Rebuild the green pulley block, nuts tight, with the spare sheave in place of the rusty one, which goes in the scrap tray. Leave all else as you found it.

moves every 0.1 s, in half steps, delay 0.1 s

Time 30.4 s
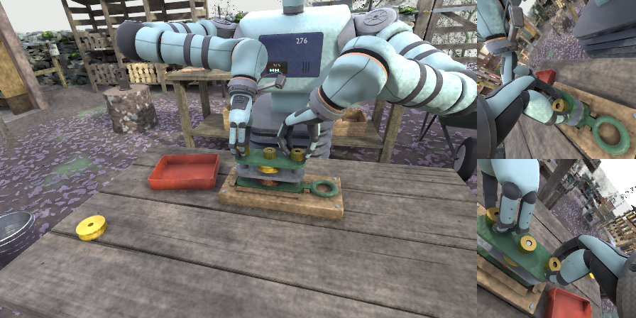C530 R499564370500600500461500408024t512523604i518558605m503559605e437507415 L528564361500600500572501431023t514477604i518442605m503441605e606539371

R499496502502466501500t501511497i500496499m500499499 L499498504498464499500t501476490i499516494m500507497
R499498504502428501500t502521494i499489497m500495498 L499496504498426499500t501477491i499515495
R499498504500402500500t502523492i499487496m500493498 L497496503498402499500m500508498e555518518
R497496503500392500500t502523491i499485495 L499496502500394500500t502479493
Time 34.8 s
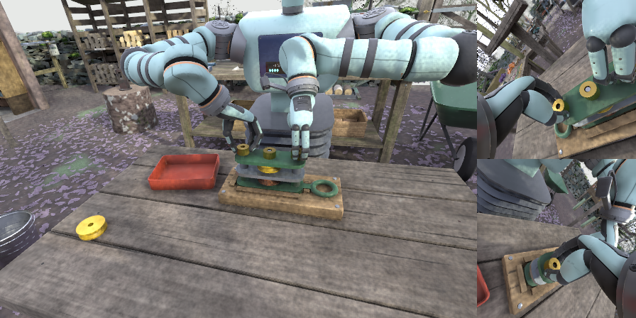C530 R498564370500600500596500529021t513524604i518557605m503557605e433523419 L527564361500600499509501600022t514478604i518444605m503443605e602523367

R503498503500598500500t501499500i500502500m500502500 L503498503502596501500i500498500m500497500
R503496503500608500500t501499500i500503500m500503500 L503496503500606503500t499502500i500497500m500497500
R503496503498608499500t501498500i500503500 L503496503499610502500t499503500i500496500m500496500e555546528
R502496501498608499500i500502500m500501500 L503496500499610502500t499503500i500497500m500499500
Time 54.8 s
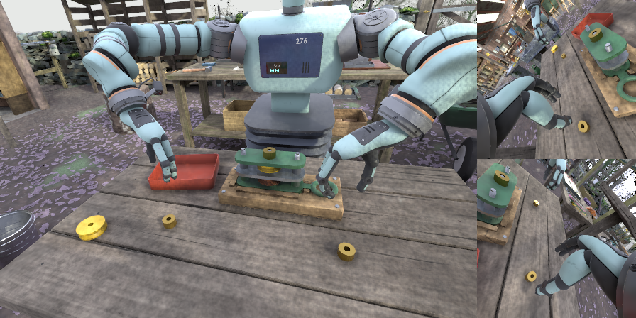C530 R458559350499600500561500421072t512497604i518581605m503582605e419509435 L537560328500600500600500504040t513487604i518434605m503434605e615535372

R506482542500538500500 L462484557500538500500
R509492542500538500500 L464494558502538501500
R509496542501536498500 L464496558502536501500
R508500543501536498500 L465498557500536500500
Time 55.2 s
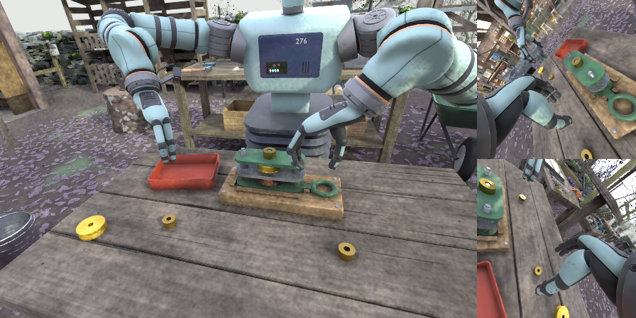C530 R460556359499600499536500407072t512497604i518581605m503582605e416501444 L529557340500600500597500476040t513487604i518434605m503434605e610534370

R508502541500536500500 L465498560500538500500
R505508531500528500500 L465498560502536501500
R506514518501516498500e500498500 L464496558502536501500
R504510508e501498496 L465498557500536500500e453506500
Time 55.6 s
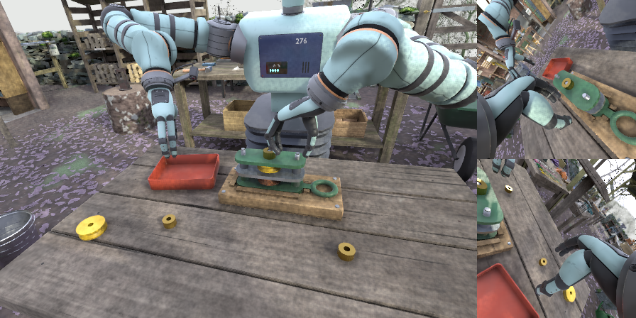C530 R461558367499600499514500401072t512497604i518581605m503582605e414498449 L521557353500600500586500450040t513487604i518434605m503434605e603535369

R502502504500502500500 L465502557501536498500
L471512546501530498500
L482522534500522500500t500498500i500502500m500502500
L492528522t500497500m500501500
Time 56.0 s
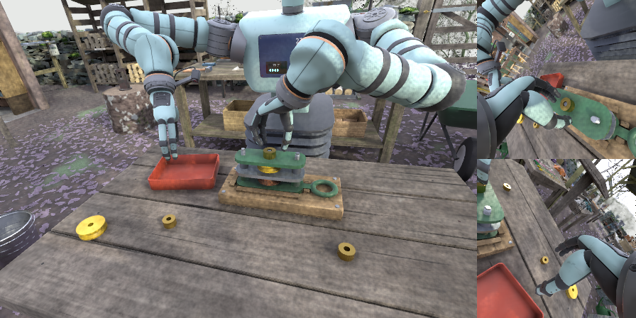C530 R461559367500600500512500401072t512497604i518581605m503582605e414498449 L514559364501600500571500430040t513487604i518434605m503434605e594536369

L499524507t500491499i499506499m500503499
L502514501t500499500i500501500m500501500
Lt500492499i500506499m500504499
L502498501500502500500t500502500i500500501m500501500
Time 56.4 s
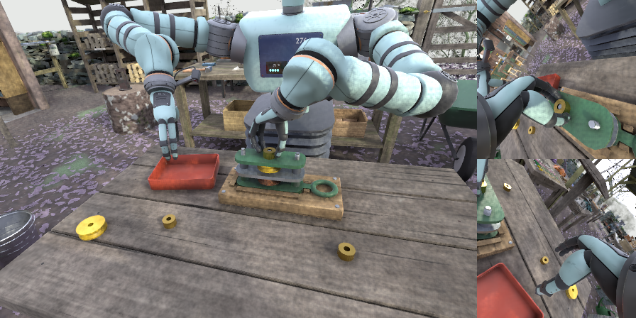C530 R461559367500600500512500401072t512497604i518581605m503582605e414498449 L513564366500600500570500428032t513482604i518438605m503437605e592539371

hold
Lt500504501
Li500499500
Lt500500501i500504499m500501500
L502500501t500495500i500507499m500504500
L500502500t500494500
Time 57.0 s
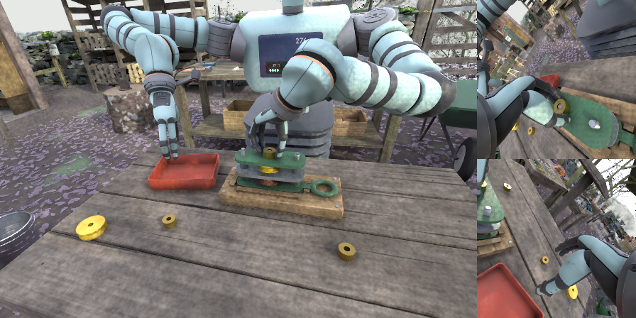C530 R461559367500600500512500401072t512497604i518581605m503582605e414498449 L513564366501600500569500428033t513484605i518439606m503438605e592539371

Lt500494499i500504500m500504500
Lt500498499i500499500m500504500
Lt501489497i500506498m500502499
L502498501499498502500t502475492i499516495m500506498
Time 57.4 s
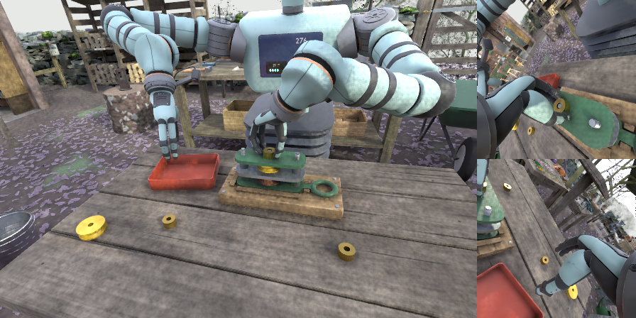C530 R461559367500600500512500401072t512497604i518581605m503582605e414498449 L512565365501600500569500428024t513480605i518443605m503443605e592540371

L502498501499488502500t504464483i499525490m501510496
L502498501500476500500t504464483
R502496501 L502498501500462500500t505466484
L502498501500450500500t505469487i501522492
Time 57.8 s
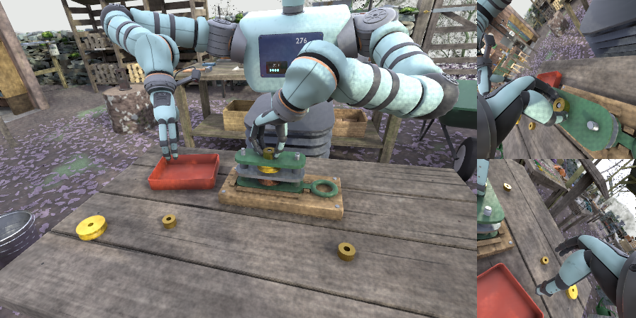C530 R461559367500600500512500401072t512497604i518581605m503582605e414498449 L513565365500600500575500434020t512476604i516443605m503445604e594541371

L502498501500436500500t504474490i502519494m500506498
L502498501500424500500t504476491i502517494m500505498e538514508
L502498501500414500500t503482494i500513496m500502499
L503498503500406500500t503485496i499511497m500501500e526500504
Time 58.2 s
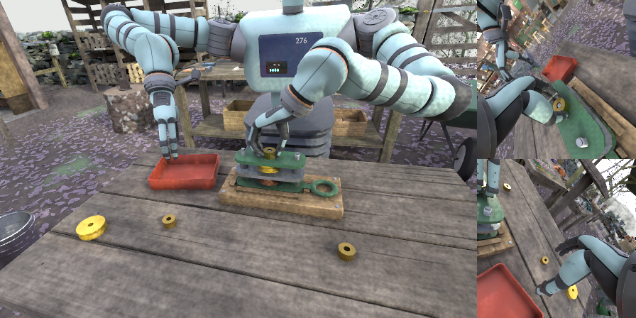C530 R461559367500600500512500401072t512497604i518581605m503582605e414498449 L513565365501600500597499477020t511477604i519444605m503445604e602543372

L503498503499416502500t503488497i498509498
L502498501499436502500t504489497
L500498500502462501500i499510497
L500498500502486501500m500501500
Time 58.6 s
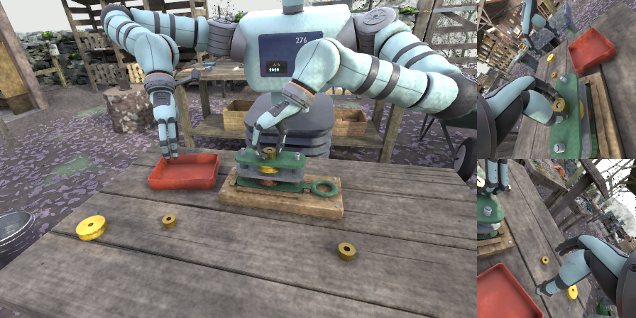C530 R461559367500600500512500401072t512497604i518581605m503582605e414498449 L513565365500600500593500537021t512477604i518443605m503444604e606541372

L502498501t503486497i499511497m500501500
Lt503485496
Lt503488497i499509498
L502498501500486500500
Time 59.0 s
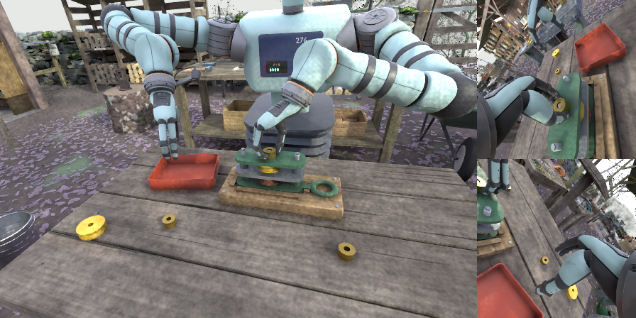C530 R461559367500600500512500401072t512497604i518581605m503582605e414498449 L513565365499600500591500542021t513478604i518444605m503445604e605541372

L502498501500466500500t502490498i500508498m501500500
L500498503500444500500t502491498m500499500
L500498503500424500500
L500498503500414500500t502490498m500501500
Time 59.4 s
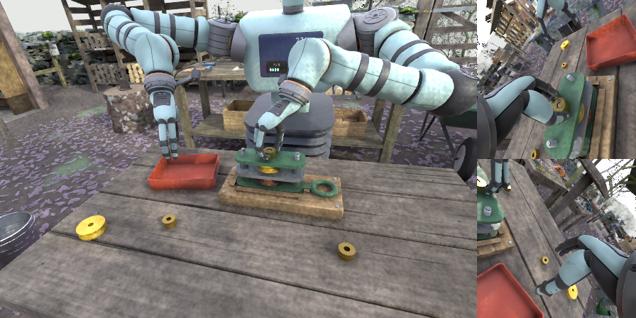C530 R461559367500600500512500401072t512497604i518581605m503582605e414498449 L513565365500600500577500563022t513478604i518443605m504444605e603539371

L500498503500412500500t503488497i499509497
L499498502501410498500t503487497i499510497m500502499
L499496502501412498500t503488497
L499496502498428499500t503487497e434410497
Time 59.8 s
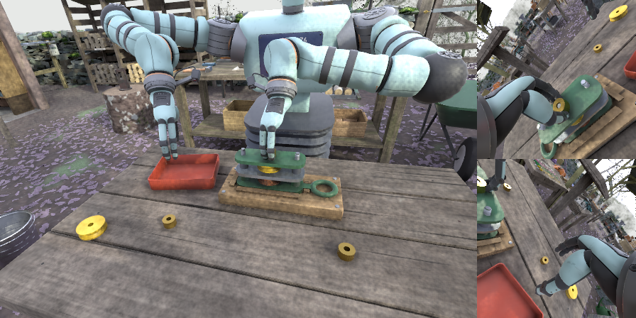C530 R461559367500600500512500401072t512497604i518581605m503582605e414498449 L513565365499600501522499598021t512478604i518444605m503444605e590529368

L500496503498448499500t503489497i499508498e451412503
L502496501500486500500t502495499i500503499m500501500
L502496501500528500500t501500500i500499500m500499500
L503496503503566500500t501501500i500499500
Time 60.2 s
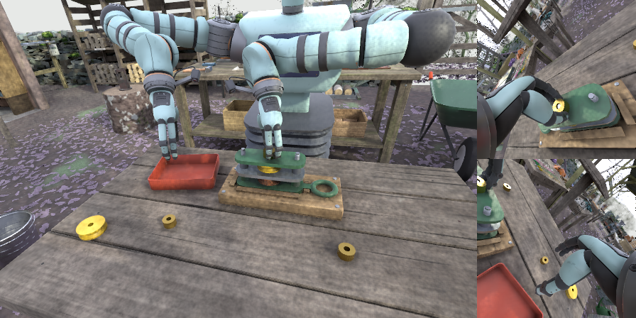C530 R461559367500600500512500401072t512497604i518581605m503582605e414498449 L512565366500600499486501599022t511478604i518444605m503444604e581514368

L503498503503594500500t500502500i500498500m500498500
L503498503500608500500t500503500i500498500m500498500
L503498503499610502500t500504500i500497500m500497500
L503498503499610502500t500503500i500498500
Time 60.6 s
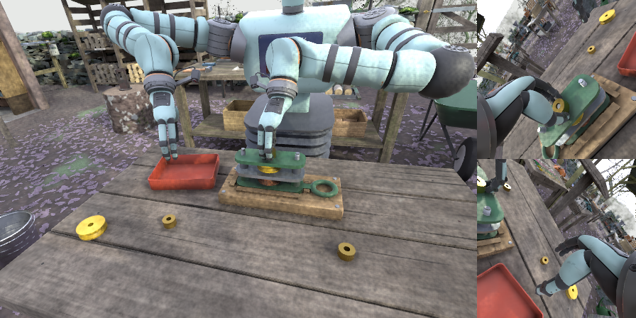C530 R461559367500600500512500401072t512497604i518581605m503582605e414498449 L512565366501600501548499588026t512480604i518442605m503442605e596530368

L503496503500610503500i500498500
L503496500502610501500m500498501
L501496498502610501500
L500496500502610501500e476514501
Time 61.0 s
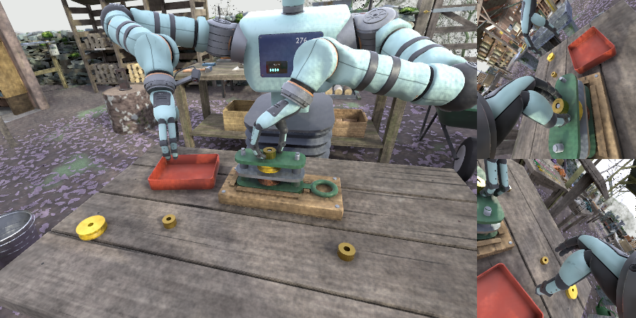C530 R461559367500600500512500401072t512497604i518581605m503582605e414498449 L513565366502600500597499523031t512483604i518439605m503440605e607537371

L502496501500608503500t501498500i499501500m501502500
L500496503500608503500t501496500m501501500
L500496503500608500500t501489498i499506499m500504499
L502496501500590500500t500497500i500503500m500504500
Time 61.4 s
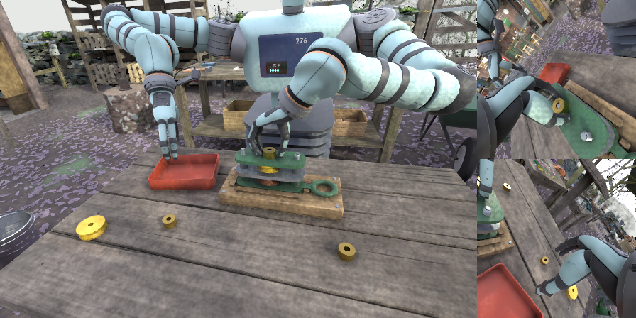C530 R461559367500600500512500401072t512497604i518581605m503582605e414498449 L513565365500600500583500444030t513482604i518439605m504440605e598538370

L502496501500564500500t500497500i500504500m500504500
L502496504500520500500t500493498i500504499m500502499
L502496504500472500500t501482494i500511497m500504498
L503498503500432500500t502474490i500515495m500506497
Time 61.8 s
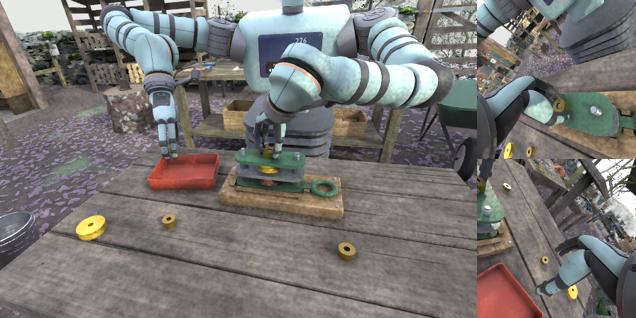C530 R461559367500600500512500401072t512497604i518581605m503582605e414498449 L513564365500600500549500413023t514479604i518442605m503443605e588534369

L503496503498406499500e567528507
L502496504500394500500t503475491i499515495m500507498
L500496503499390502500
L500496503499392502500t504477492i498514496e543492502
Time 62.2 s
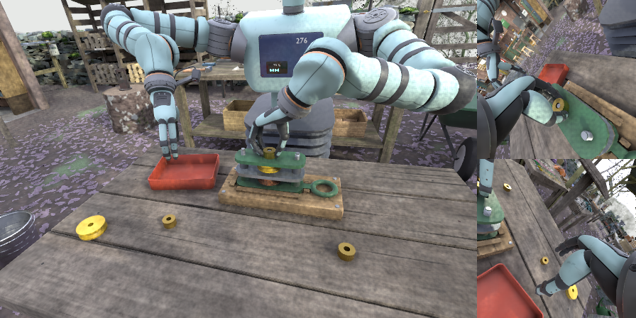C530 R461559367500600500512500401072t512497604i518581605m503582605e414498449 L513565366501600500592499460020t512476604i519444605m503444604e601538370

L499496502502392501500t504479493i498513496m501506498
L499496502502392501500t504482494i499511497m501505499
L499498502500390500500t504484495i499510497m501504499e469478490
L500498500500390500500t504486496i499509498
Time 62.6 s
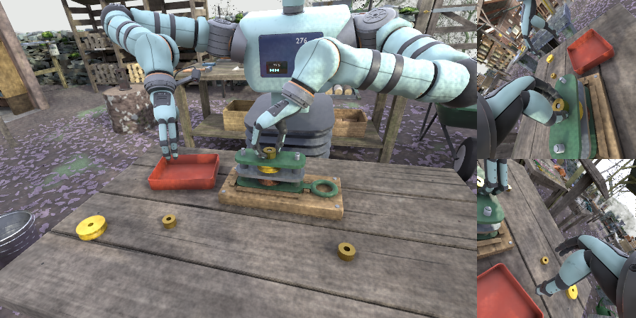C530 R461559367500600500512500401072t512497604i518581605m503582605e414498449 L513564366500600500591500541020t512476604i518444605m503444605e607534370

L500496500500390500500t503487496i499508498m500503499
L500496500498390499500t503487497
L500498500500392497500
L501496498498410499500
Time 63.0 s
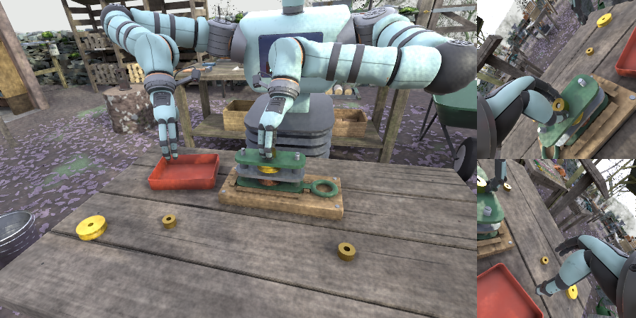C530 R461559367500600500512500401072t512497604i518581605m503582605e414498449 L513564366499600501531500595021t513477604i518443605m503443605e592524367

L501496498497436497500t502489497i499507498
L503496500500480497500t501495499i500503500m500501500
L503496500501526498500t501500500i500499500m500499500e521536497
L503498500501566498500t501501500i500499500m500499500
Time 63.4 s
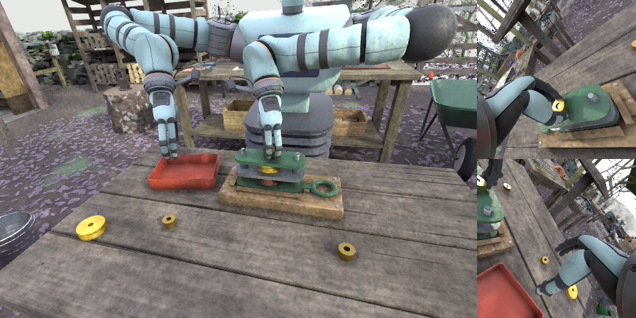C530 R461559367500600500512500401072t512497604i518581605m503582605e414498449 L512564366499600500486500599021t512477604i518443605m503443605e581512368

L503498503500594500500t500502500i500498500m500498500
L504498501500606500500t499502500i500498500m500498500
L504498501498610499500t499503500i500497500m500496500
L503498503499610502500m500498500
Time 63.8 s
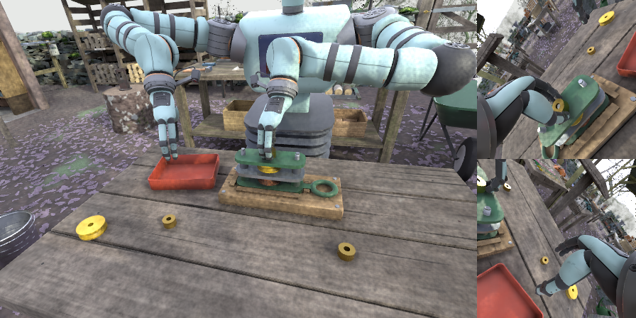C530 R461559367500600500512500401072t512497604i518581605m503582605e414498449 L512564366500600501548499588026t513480605i518441605m503441605e596529368

L502498501499610502500t500503500i500499500
L503498500500610500500e525526511
L503496500502610501500m500499500
L502498501502610501500
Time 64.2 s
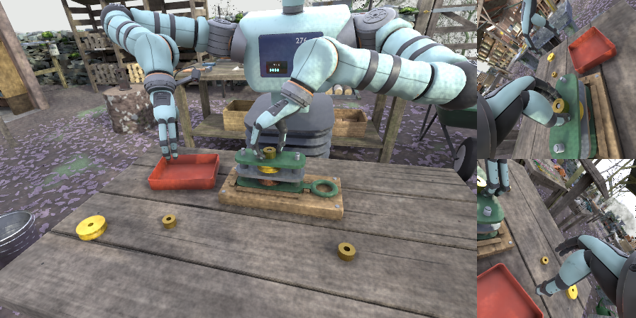C530 R461559367500600500512500401072t512497604i518581605m503582605e414498449 L513564366501600499597499523031t513482605i518439605m503439605e607537370

L502498501502608501500t500497500i500502500m501501500e453506497
L500496500500608500500t500496500m501501500
L502496501499608502500t501489498i500506499m501503499
L500496503499590502500t500497500i500503500m500503500
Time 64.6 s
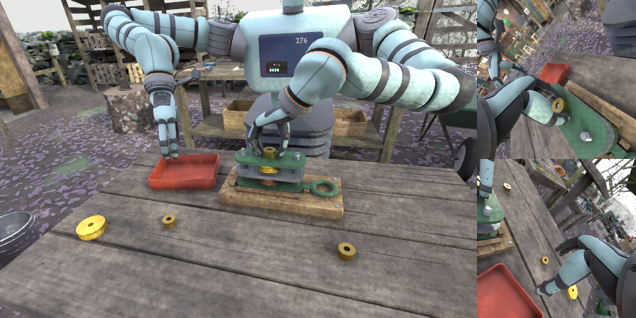C530 R461559367500600500512500401072t512497604i518581605m503582605e414498449 L513565365501600500582500443029t513481605i518440605m504439605e598537370

L500496503500566500500t500498500i500500501m500504500
L502496504500536500500t499502500i500499500
L503496503498512499500t499492498i500505499m500501500
Lt500482494i500512496m500503498
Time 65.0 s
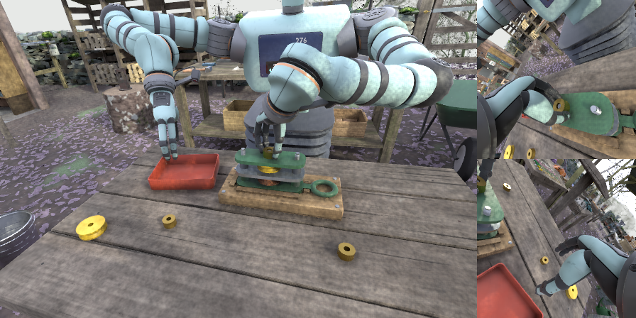C530 R461559367500600500512500401072t512497604i518581605m503582605e414498449 L513564365499600500544501410025t514479605i518441606m504443605e587533369

L502496501500500500500t502473490i499517494m500506497
Lt502475491m500507497
L502496504500498500500i499516495m500508498
L500496503500482500500t501476491
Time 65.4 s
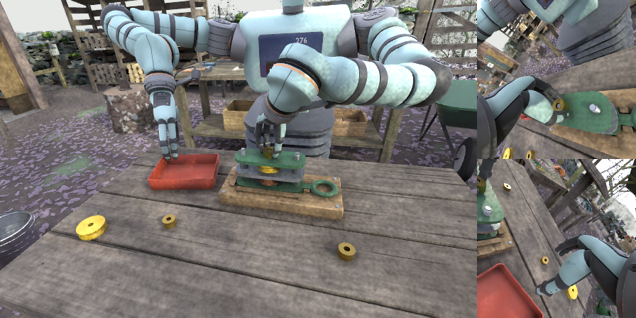C530 R461559367500600500512500401072t512497604i518581605m503582605e414498449 L513564365500600500543500410020t514476604i518444605m504443604e586533369

L500496503500460500500t501477492i500515495m500507498
L502496504500430500500t501480493i499513496m500505498
L500498503500404500500t501482494i499511497e569526506
L502498501499394502500t501485496i499509498m501503499
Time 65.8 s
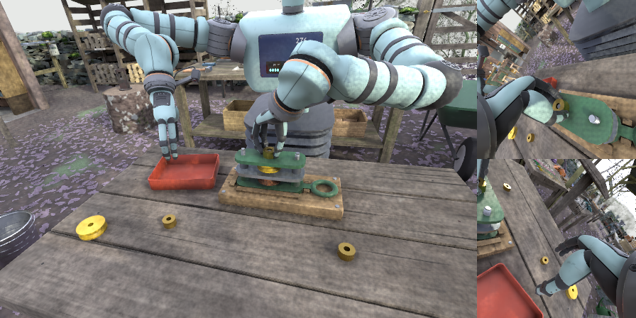C530 R461559367500600500512500401072t512497604i518581605m503582605e414498449 L513564366501600500568500427020t513477604i518444605m503444605e594535369

L502496501499392502500t501487496i499508498e559506505
L500498500500392500500t501488497i499508498
L500498500502392501500t501489497i499507498
L500498500502392501500e494482495
